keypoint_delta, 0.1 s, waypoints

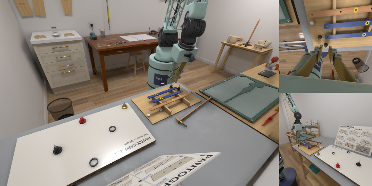R 248 429 776, -7 98 20, -95 0 -32, 30. Base. Camera 512, 2 58 81, 100 -3 0

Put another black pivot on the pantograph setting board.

R500517500 B500500500
